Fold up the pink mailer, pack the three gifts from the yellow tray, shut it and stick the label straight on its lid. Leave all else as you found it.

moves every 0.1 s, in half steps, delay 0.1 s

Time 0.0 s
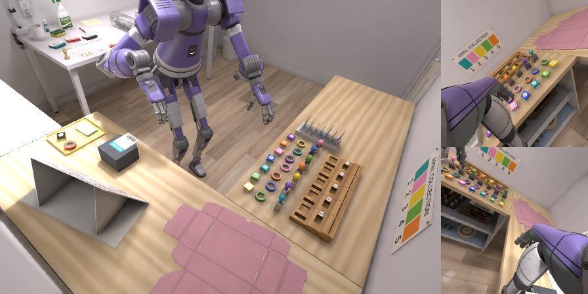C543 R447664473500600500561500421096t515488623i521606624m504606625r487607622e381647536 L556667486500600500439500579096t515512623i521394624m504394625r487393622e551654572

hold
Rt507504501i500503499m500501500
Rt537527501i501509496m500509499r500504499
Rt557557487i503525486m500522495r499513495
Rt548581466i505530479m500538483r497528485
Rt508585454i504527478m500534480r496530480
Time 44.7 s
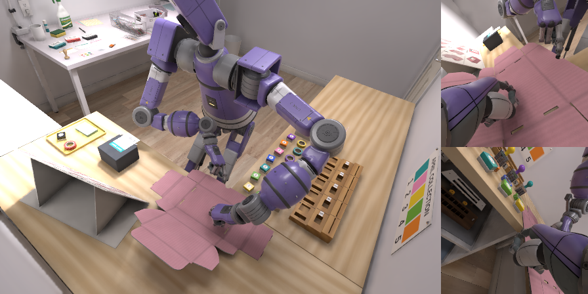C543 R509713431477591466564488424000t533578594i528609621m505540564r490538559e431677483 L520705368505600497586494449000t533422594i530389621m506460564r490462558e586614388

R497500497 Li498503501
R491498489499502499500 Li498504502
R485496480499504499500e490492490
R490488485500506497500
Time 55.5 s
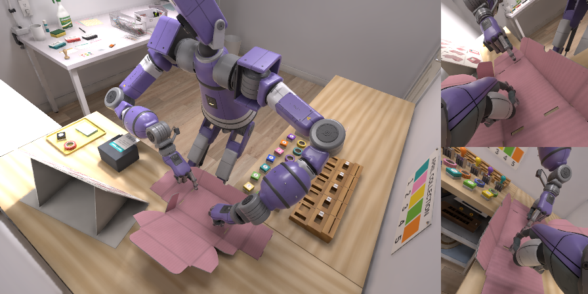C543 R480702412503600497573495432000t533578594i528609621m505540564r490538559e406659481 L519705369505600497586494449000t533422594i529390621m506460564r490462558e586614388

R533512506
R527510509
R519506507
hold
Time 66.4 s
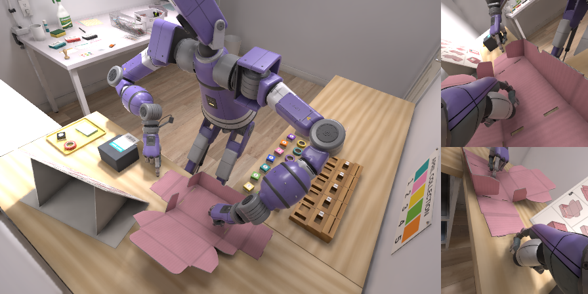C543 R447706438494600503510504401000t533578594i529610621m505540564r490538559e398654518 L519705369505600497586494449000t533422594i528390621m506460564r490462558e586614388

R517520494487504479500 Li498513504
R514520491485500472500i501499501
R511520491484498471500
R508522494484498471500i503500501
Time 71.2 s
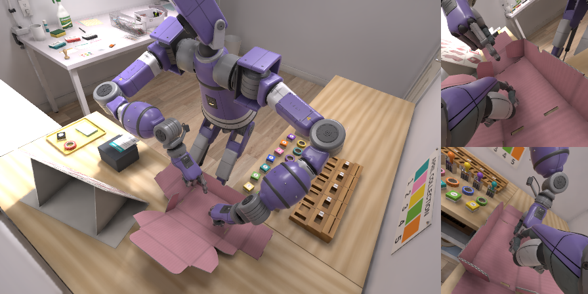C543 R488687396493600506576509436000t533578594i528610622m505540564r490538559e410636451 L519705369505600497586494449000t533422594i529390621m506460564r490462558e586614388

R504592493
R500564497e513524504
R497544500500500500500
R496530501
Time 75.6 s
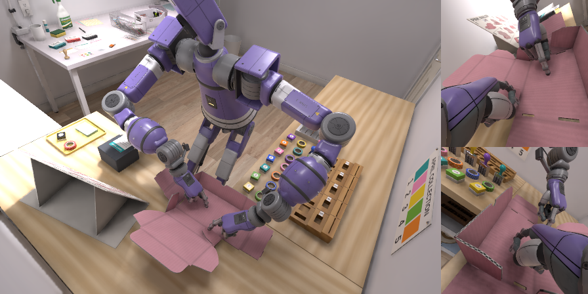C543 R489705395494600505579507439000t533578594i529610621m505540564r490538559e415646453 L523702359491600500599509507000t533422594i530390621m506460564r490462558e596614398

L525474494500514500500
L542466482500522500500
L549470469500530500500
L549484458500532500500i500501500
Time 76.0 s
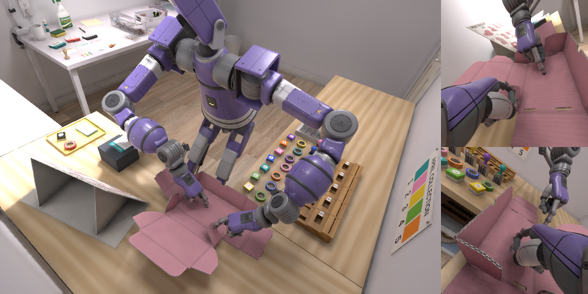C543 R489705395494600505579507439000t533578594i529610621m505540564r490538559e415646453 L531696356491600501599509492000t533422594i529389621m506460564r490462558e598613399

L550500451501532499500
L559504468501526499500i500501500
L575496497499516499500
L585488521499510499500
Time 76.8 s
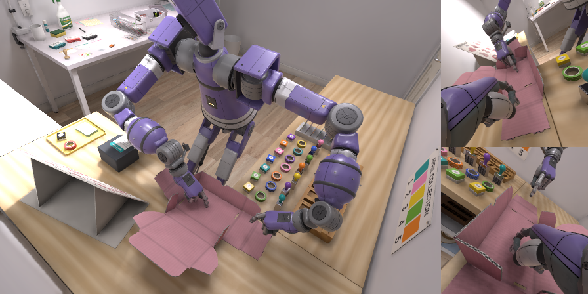C543 R489705395494600505579507439000t533578594i529610621m505540564r490538559e415646453 L560692361493600502594507467000t533422594i529390621m506460564r490462558e605609408

L547492573501508499500e539490569
L537512566501508499500
L525542552501508499500
L513544532501506499500
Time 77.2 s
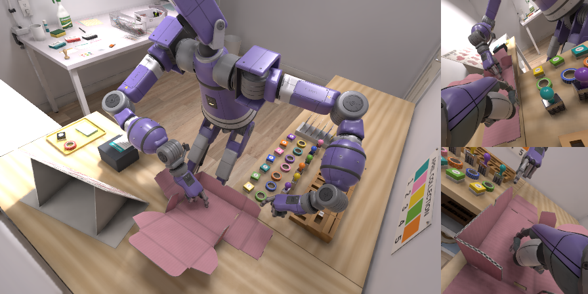C543 R489705395494600505579507439000t533578594i528610621m505540564r490538559e415646453 L567693375494600502592506462000t533422594i529390621m506460564r490462558e610607418

hold
L501504499
Ri499496502 L500502497
hold
Ri499497502 L494508494
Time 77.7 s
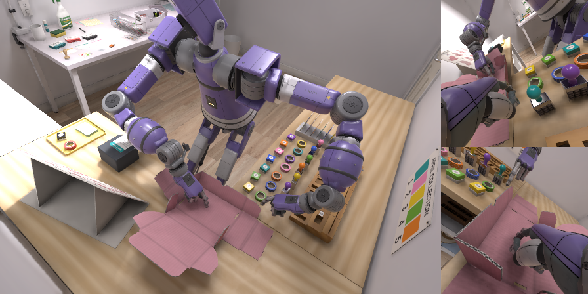C543 R489705395494600505579507439000t533578594i529610621m505540564r490538559e415646453 L569697377495600502592506460000t533422594i529390621m506460564r490462558e610607418

L484516488
L476514476
L474506464
Ri499498501 L467502457
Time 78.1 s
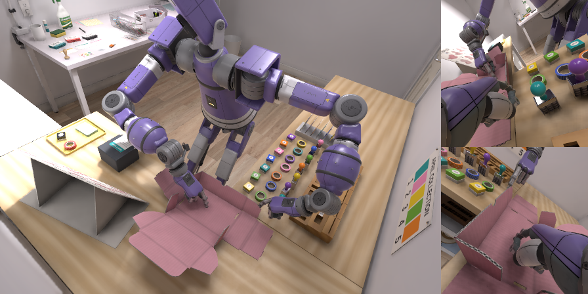C543 R489705395494600505579507439000t533578594i529610622m505540564r490538559e415646453 L565699375495600502592506460000t533422594i529390621m506460564r490462558e608608414

L457500458
Ri499499500 L448500467
L440500479i499499500
L438502496
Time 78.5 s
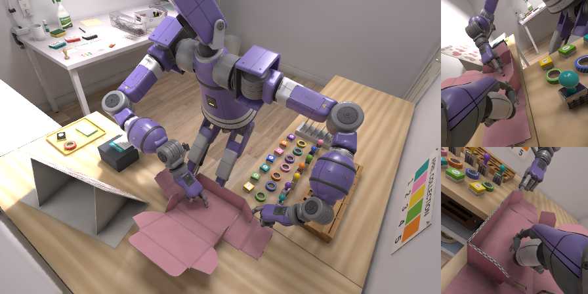C543 R489705395494600505579507439000t533578594i529610622m505540564r490538559e415646453 L556699367495600502592506460000t533422594i529391621m506460564r490462558e604611407

Ri498497501 L439506511
L447510524
L458512532
L471514536
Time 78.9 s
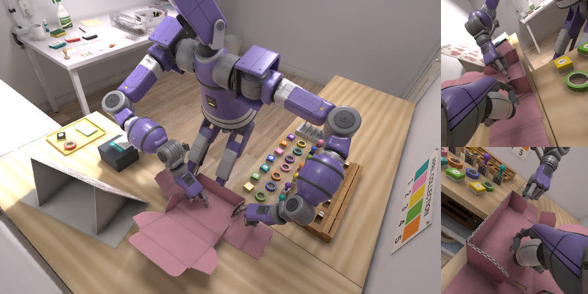C543 R489705395494600505579507439000t533578594i529610621m505540564r490538559e415646453 L542700370495600502592505460000t533422594i528391622m506460564r490462558e601612403

L481514537500500500500
L491512536i500498499
L498510531
L500510523
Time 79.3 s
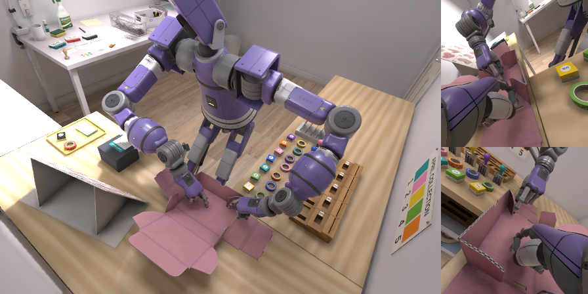C543 R489705395494600505579507439000t533578594i529610621m505540564r490538559e415646453 L538703377495600502592505460000t533422594i528390621m506460564r490462558e602611404

L500506511i501499500
L501500490
L505490463
Ri499497501 L513484446
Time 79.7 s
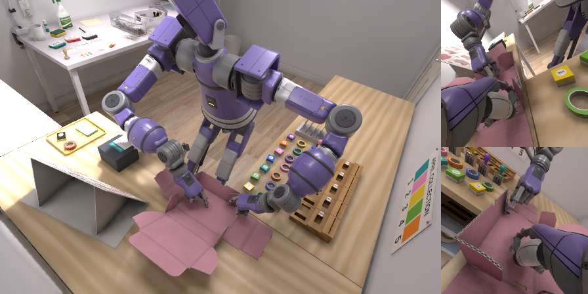C543 R489705395494600505579507439000t533578594i529610621m505540564r490538559e415646453 L539703379495600502592505460000t533422594i528388621m506460564r490462558e602611404

L524486446i501500500
L542488451i501501500
L559490462i500501500
L560484463500492497500
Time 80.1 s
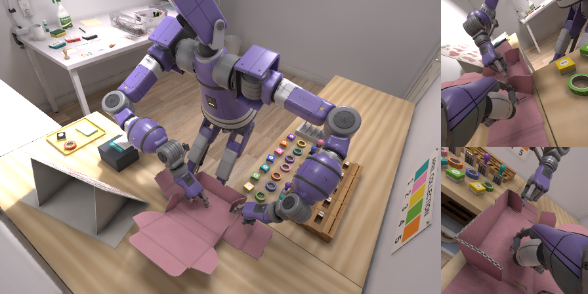C543 R489705395494600505579507439000t533578594i529610621m505540564r490538559e415646453 L544700369495600502592506460000t533422594i529389621m506460564r490462558e601611403

L553474457500478497500
Ri499497502 L549474455500470497500
L551480455500470497500
L557488458500470497500
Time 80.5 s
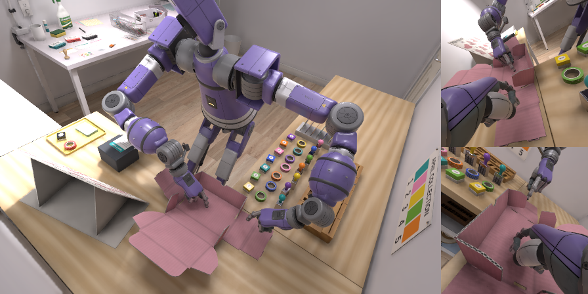C543 R489705395494600505579507439000t533578594i529610621m505540564r490538559e415646453 L556695360496600501596504473000t533422594i529390621m506460564r490462558e604610406

L560494461500468497500e507502513
Ri498498501 L559502462499468496500e504504510
L559512462499468496500e501502501
L548532474500470497500e497502497
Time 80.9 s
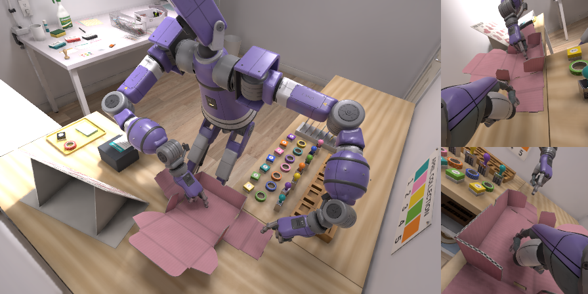C543 R489705395494600505579507439000t533578594i529610622m505540564r490538559e415646452 L570693351498600500600502500000t533422594i529390621m506460564r490462558e605610409

L527556492500470497500e496506496
L511550500500478497500e496506499
L504524501
Ri499498500 L501508499499498499500
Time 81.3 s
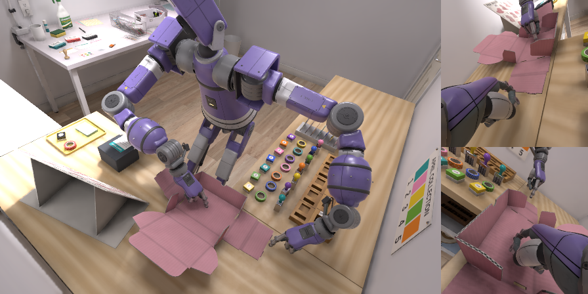C543 R489705395494600505579507439000t533578594i529610622m505540564r490538559e415646452 L576702349500600501598500517000t533422594i529390621m506460564r490462558e604611408

hold
hold
L499504496499506499500
L500512492497514494500
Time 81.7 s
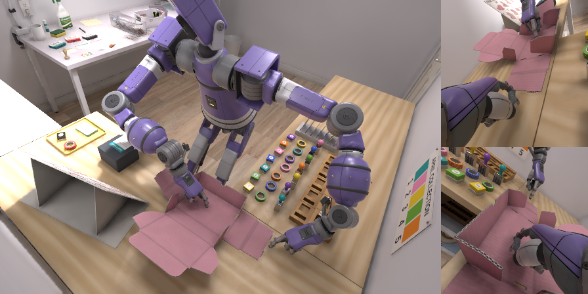C543 R489705395494600505579507439000t533578594i529610621m505540564r490538559e415646452 L576703349500600500598500518000t533422594i529390621m506460564r490462558e604611408

Ri498497501 L498516487496518490500
L497518489494520489500
L494518494500516500500
Ri498496502 L489520503512508517500
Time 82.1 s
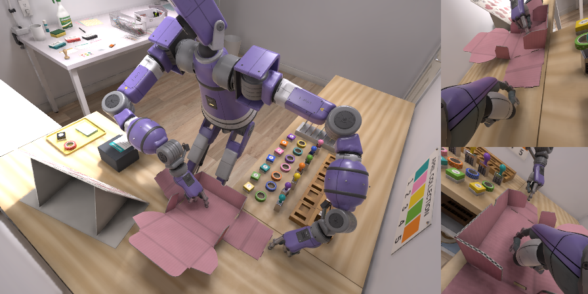C543 R489705395494600505579507439000t533578594i529610621m505540564r490538559e415646452 L576705347506600496600494506000t533422594i529389621m506460564r490462558e602612405

L486520503515502520500i500501501
L489514500510502513500i501501501
L493514502507500507500e487518490
L496516504507500507500i502498499e494528503
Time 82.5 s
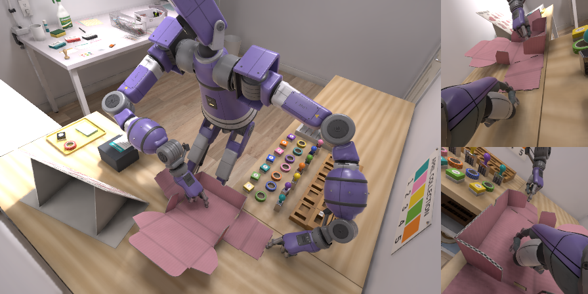C543 R490705395494600505579507439000t533578594i529610621m505540564r490538559e415646452 L573707348494600503600506503000t533422594i528392623m506460564r490462558e597616399

L494516506507500507500i501498499e496530501
L494518506509500508500i502497499e492530500
L493520504510500510500i503495498e486538495
L490522504513502515500i504495498e473556488
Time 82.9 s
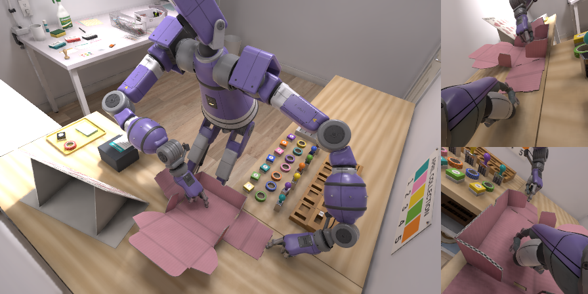C543 R490705395494600505579507439000t533578594i528610621m505540564r490538559e415646453 L573709348485599508599515504000t533422594i526395623m506460564r490462558e595623398

Ri499497502 L492522506515502520500i505494498e462568485
L492512506512502514500i505493497e470550488
L492500506509504508500i506492497e483524495
Ri499498501 L492490506507504504500e496506499
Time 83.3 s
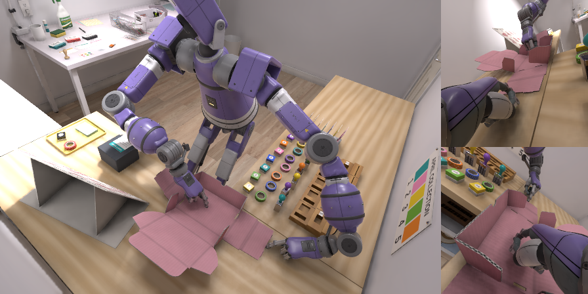C543 R490705395494600505579507439000t533578594i529609622m505540564r490538559e415646453 L572710349473595516596526506000t533422594i525397623m506460564r490462558e590633397

Ri499499500 L490480507506504506500i507490497
L487470510i508489496
L485470510503504503500i508488496
L487484507i509487495
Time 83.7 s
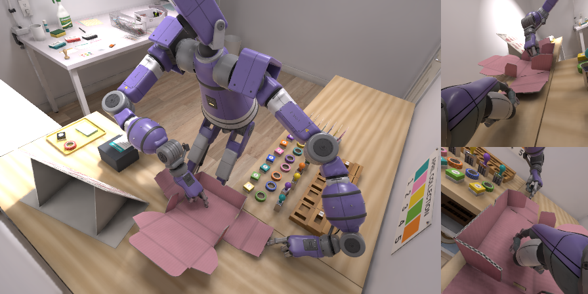C543 R489705395494600505579507439000t533578594i529609622m505540564r490538559e415646453 L571705350469593519595530507000t533422594i525397623m506460564r490462558e591631397

Ri498498501 Li507489495
hold
Li503495497
Li500496498
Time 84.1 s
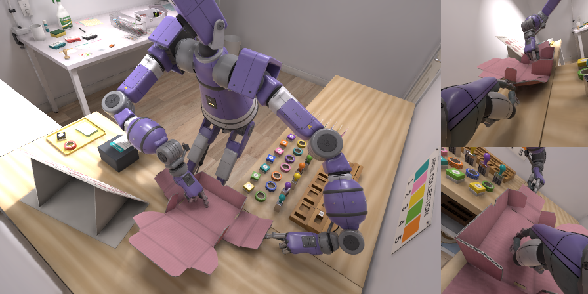C543 R489705395494600505579507439000t533578594i529610621m505540564r490538559e415646453 L569703351469593520595530506000t533422594i535383618m506460564r490462558e593629398

Li499500500
Li498501501
L496484501i499503502
L487462507i499503502
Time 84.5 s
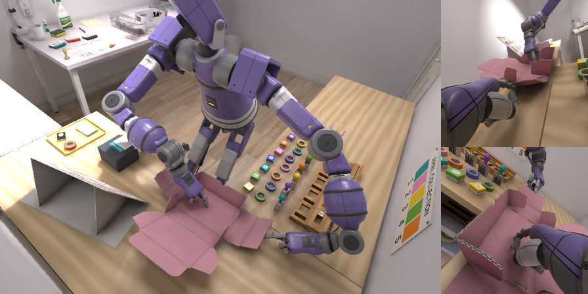C543 R489705395494600505579507439000t533578594i529610621m505540564r490538559e415646453 L569703351469593520595530506000t533422594i534383618m506460564r490462558e593629398

L485458510i498501501
L485468510i498501500
L485478507i498500500
L485480507501500501500i498500500
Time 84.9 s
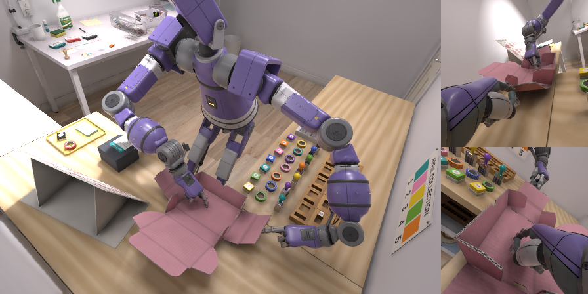C543 R489705395494600505579507439000t533578594i529610621m505540564r490538559e415646453 L566695353469593520595530506000t533422594i531388621m506460564r490462558e599618402

Ri499497500 L486484509i498501500
L487488507e513492512
L486492506i499501500e512494511
Ri499498501 L483494509e513496512
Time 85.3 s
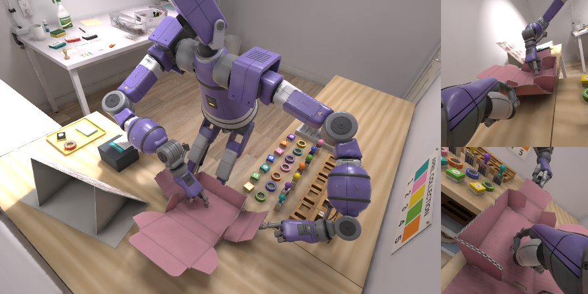C543 R489705395494600505579507439000t533578594i529610620m505540564r490538559e415646453 L563692355469593521595530506000t533422594i528391621m506460564r490462558e601616403

Ri499499501 L482494510e514496514
L486494509i501498499e512500517
Ri498498502 L487492507e513508518
L486492506i502498499e513514524
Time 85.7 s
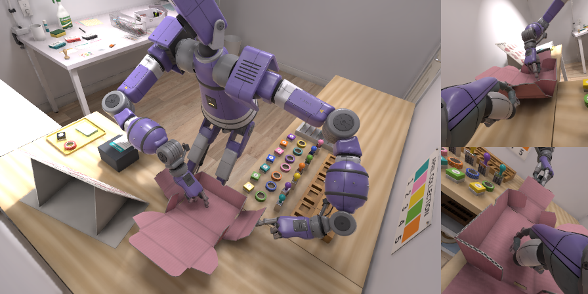C543 R489705395494600505579508439000t533578594i529611620m505540564r490538559e415646453 L560691357469593521595530506000t533422594i527391622m506460564r490462558e603615406

Ri498496502 L476494516499500499500e518522531
L457490528499500496500
L450492532496500493500
L448494531493500490500i501499500
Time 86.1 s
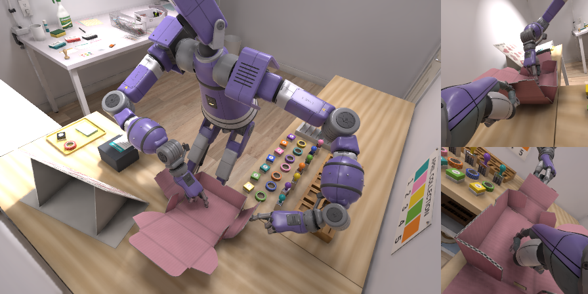C543 R489705395494600505579507439000t533578594i529610621m505540564r490538559e415646453 L554688361471593520596529506000t533422594i528391621m506460564r490462558e606619413

L454496522490508490500
L459498511487520493500
L477498498487526493500i501499500
L505498483490522493500
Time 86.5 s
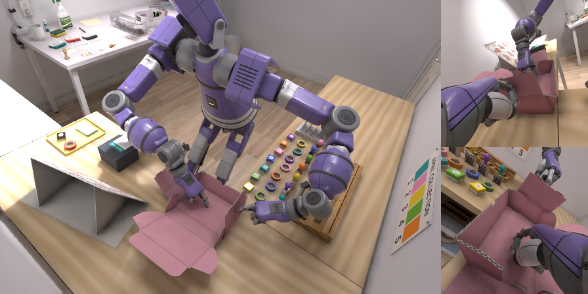C543 R489705395494600505579507439000t533578594i529610621m505540564r490538559e415646453 L543687366479597513597522494000t533422594i529390621m506460564r490462558e607619414

L521498476491516492500
L524498476491514492500
L525496474491516492500
L526490470491516492500i500499499
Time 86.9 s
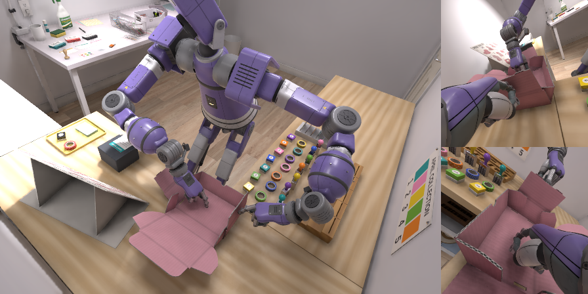C543 R489705395494600505579507439000t533578594i529610621m505540564r490538559e415646453 L547686362486599509597516482000t533422594i529390621m506460564r490462558e606617411

L529486467493516490500
L529486467493516490500
R499512501 L536488471496502493500
R501500499 L549488475498480493500i499501500
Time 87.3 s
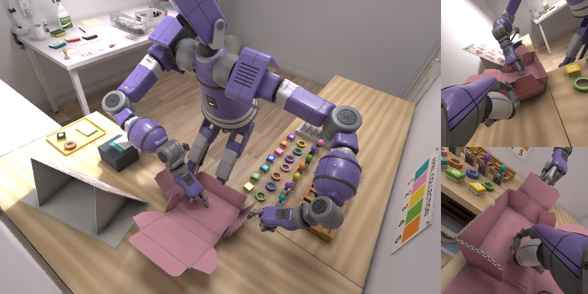C543 R489705395494600505579507439000t533578594i529610621m505540564r490538559e415646453 L554684355493600504595508469000t533422594i529389621m506460564r490462558e603614406

R504476504504510507500 L546478478500468492500i499501501e520516534
R507448513499524501500 L529462481501464493500
R505430518493532499500i501501500 L503454486500464494500
R502426516491534495500i502503499 L477454489500462494500
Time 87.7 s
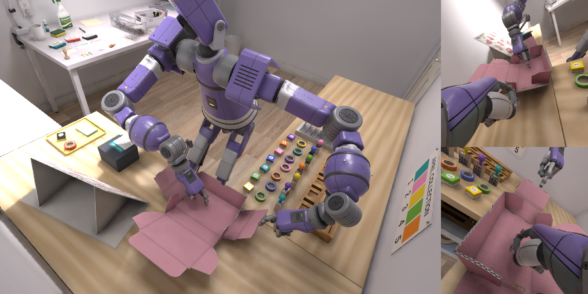C543 R491697397494600505571508430000t533578594i527607623m505540564r490538559e414644453 L563677350498600503600503492000t533422594i529390621m506460564r490462558e607617413

R494430506491534495500 L460462492500462494500
R486438497491534495500 L450474494500464494500
R479442491493534493500e486488506 L443484495500464494500
R474446486491534492500e487486504 L438488498500464494500
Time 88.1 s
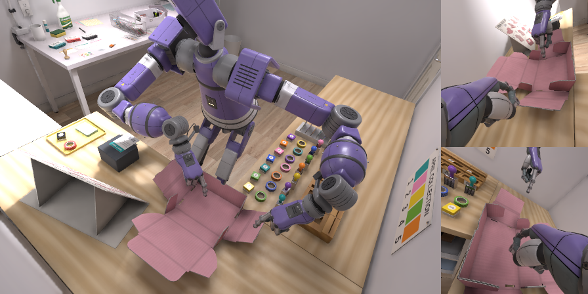C543 R490684397498600500553501415000t533578594i529610622m505540564r490538559e411643454 L555670348501600503599499517000t533422594i529390622m506460564r490462558e608618415

R480462489493524496500 L436492497500464494500
R491484495 L436494497500464494500
R499498499500502500500 L433494497500462494500
R500502500 L432494498501462496500
